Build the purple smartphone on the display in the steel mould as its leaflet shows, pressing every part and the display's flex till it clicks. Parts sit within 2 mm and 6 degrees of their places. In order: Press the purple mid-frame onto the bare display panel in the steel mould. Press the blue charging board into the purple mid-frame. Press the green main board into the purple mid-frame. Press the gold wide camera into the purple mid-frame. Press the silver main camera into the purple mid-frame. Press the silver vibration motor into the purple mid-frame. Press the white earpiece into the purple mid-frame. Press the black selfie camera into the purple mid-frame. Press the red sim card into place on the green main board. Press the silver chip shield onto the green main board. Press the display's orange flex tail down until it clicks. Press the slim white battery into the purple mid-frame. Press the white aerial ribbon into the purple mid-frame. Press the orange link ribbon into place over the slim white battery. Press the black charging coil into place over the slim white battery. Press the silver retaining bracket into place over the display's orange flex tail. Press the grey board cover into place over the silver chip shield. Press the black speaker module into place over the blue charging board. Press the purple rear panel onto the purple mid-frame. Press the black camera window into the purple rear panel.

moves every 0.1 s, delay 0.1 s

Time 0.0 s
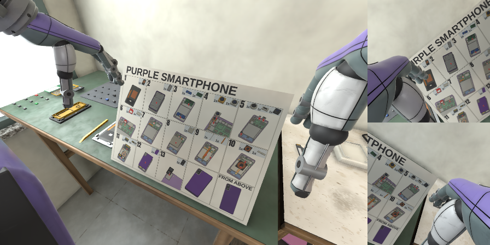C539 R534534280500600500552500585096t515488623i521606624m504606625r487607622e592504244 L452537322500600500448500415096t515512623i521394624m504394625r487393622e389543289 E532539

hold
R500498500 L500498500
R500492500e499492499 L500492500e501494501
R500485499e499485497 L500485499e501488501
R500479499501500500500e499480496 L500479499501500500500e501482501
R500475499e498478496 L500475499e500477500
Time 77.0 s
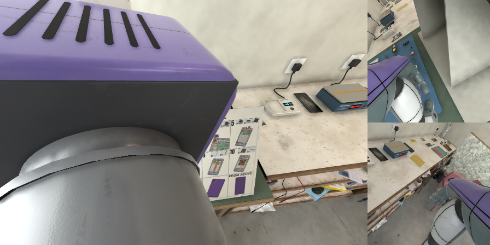C550 R574533253500600500594500534096t515488623i521606624m504606625r487607622e588504182 L461621327497600493401496486003t518466606i518439608m507457574r490460566e459505345 E570550

L547499516
L547499516
L547500515501500499500
L545502515
L542509514501500499500
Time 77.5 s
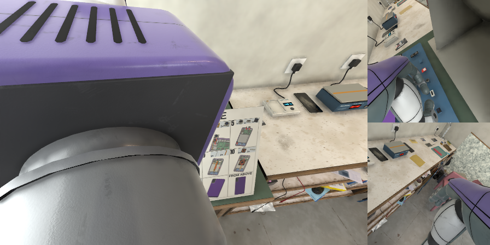C550 R574533253500600500594500534096t515488623i521606624m504606625r487607622e588504182 L487621336498600494401498486003t518466607i518439608m507457574r490460566e461500343 E570550

L537515512
L522516507501500499500
L508515503
L500509500
hold
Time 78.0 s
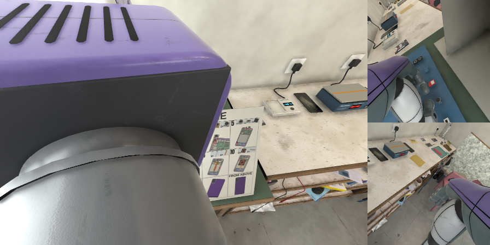C550 R574533253500600500594500534096t515488623i521606624m504606625r487607622e588504182 L503628341499600494401498486003t518466607i518439608m507457574r490460566e459509346 E570550

hold
hold
L500502496
L500505491
L501506493
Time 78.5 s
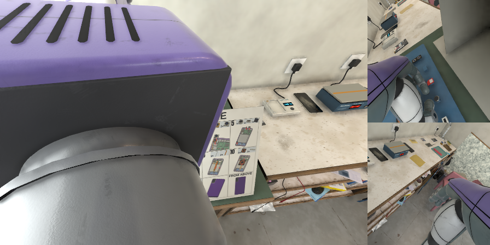C550 R574533253500600500594500534096t515488623i521606624m504606625r487607622e588504182 L503629340500600495401499486003t518466607i518439608m507457574r490460566e459510346 E570550

L501505498
L500504500
L499503500
hold
hold
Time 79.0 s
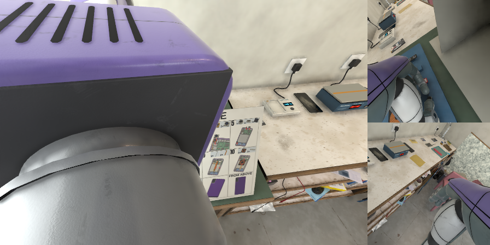C550 R574533253500600500594500534096t515488623i521606624m504606625r487607622e588504182 L503632338500600495401499486003t518466607i518439608m507457574r490460566e459513347 E570550

Lt500498500i500502500
Lt500499499i500502499r500500499
Lt500499500i500502500r500500501
Lt500500499i500501499r500500499
Lt500499500i500502500r500500501
Lt500497500i501505500
Lt500496500
Li501505500
Lt500501499i500501499
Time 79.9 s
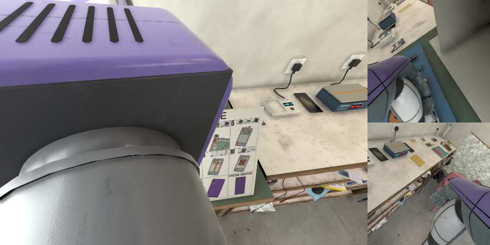C550 R574533253500600500594500534096t515488623i521606624m504606625r487607622e588504182 L503632338500600495401499486000t518464607i519444608m507457574r490460566e459513347 E570550

Lt500500499m500500499r500500498
Lm500500498r500500497
Lt500498499i500502499
Lm500500498r500500498
L500499500
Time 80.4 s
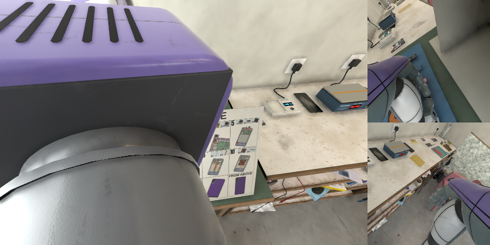C550 R574533253500600500594500534096t515488623i521606624m504606625r487607622e588504182 L503632338500600495401499486000t517464606i519444608m507457572r490460564e459513347 E570550

L500498500
L500495500m500500499
L500492500
L501489500
L501488500
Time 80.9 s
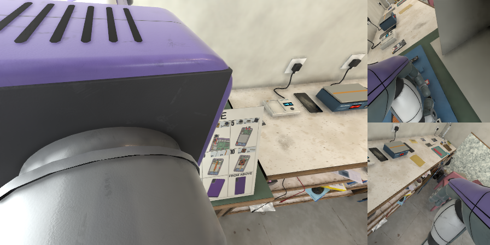C550 R574533253500600500594500534096t515488623i521606624m504606625r487607622e588504182 L503629338500600495401499486000t517464606i519444608m507457570r490460563e459511347 E570550

L500493500
hold
L500500500
hold
L499498500
L495492499
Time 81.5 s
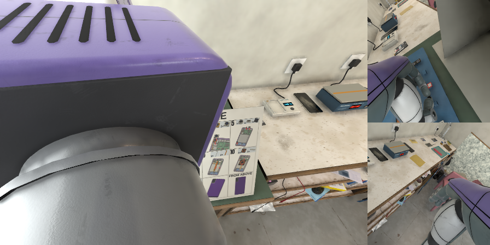C550 R574533253500600500594500534096t515488623i521606624m504606625r487607622e588504182 L503627338500600495401499486000t517464606i519444608m507457570r490460563e460508346 E570550

L488486497
L472487494500500501500
L456492490499500502500
L449497489499500502500
L449500489
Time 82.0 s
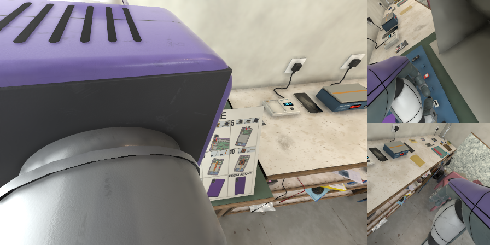C550 R574533253500600500594500534096t515488623i521606624m504606625r487607622e588504182 L488621335498600495401497486000t517464606i519444608m507457570r490460563e461500343 E570550

L451501488500500502500
L450501486500500503500
L452500482499500503500
L454500477
L459501471500500502500
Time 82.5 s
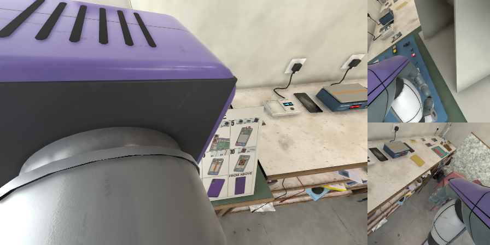C550 R574533253500600500594500534096t515488623i521606624m504606625r487607622e588504182 L461621327495600494401494486000t517464606i519445608m507457570r490460563e460503344 E570550

L463501465500500503500
L466501461499500503500
L469501460499500502500
L470500459500500502500
L470500458500500502500
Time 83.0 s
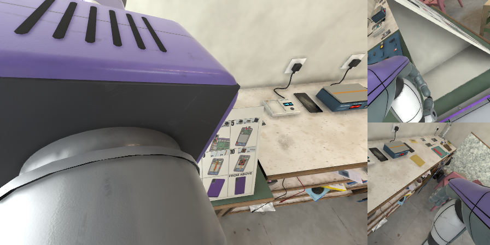C550 R574533253500600500594500534096t515488623i521606624m504606625r487607622e588504182 L441621306491599494401490486000t517464606i519445608m507457570r490460563e455517346 E570550

L469501457499500503500
L470503459
L473510462499501502500
L477518468500500502500e481540484
L486519480500500502500
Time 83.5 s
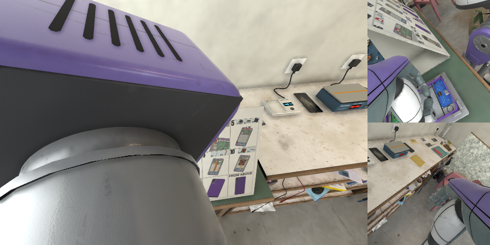C550 R574533253500600500594500534096t515488623i521606624m504606625r487607622e588504182 L426624284488599493402487487000t517464606i519445608m507457570r490460563e446541343 E570550

L495516493
L500510500
hold
L500500500
hold
hold
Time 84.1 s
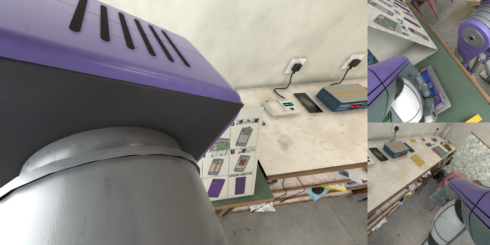C550 R574533253500600500594500534096t515488623i521606624m504606625r487607622e588504182 L423630281486599493402485487000t517464606i519445608m507457570r490460563e442549339 E570550

hold
L500501500
L499502500
L499503500
L500503500i500501500
Lt500499500
Lt500501500i500499500
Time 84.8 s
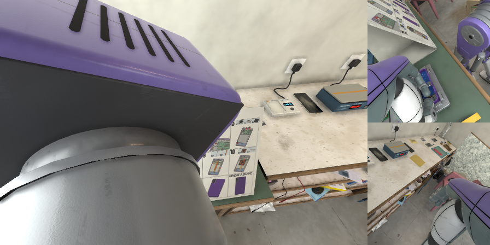C550 R574533254500600500594500534096t515488623i521606624m504606625r487607622e588505182 L423631281486599493402485487000t517464606i519444608m507457570r490460563e442550339 E570550

Lt500502500
Lt500503500i500497500
Lt500502500i499496500m500500502r500500501
Lr500500502
Lr500500503
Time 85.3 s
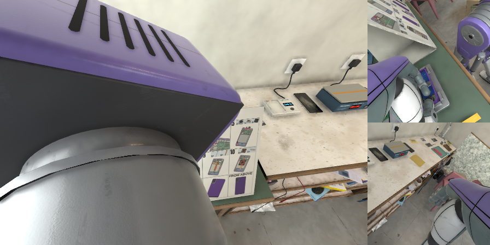C550 R574533254500600500594500534096t515488623i521606624m504606625r487607622e588505182 L423631281486599493402485487002t517467606i518442608m507457571r490460563e442550338 E570550

Li500499500m499500502
hold
hold
hold
L500498500t500505500i499494500m500500501
L500497500t500511501i499489499
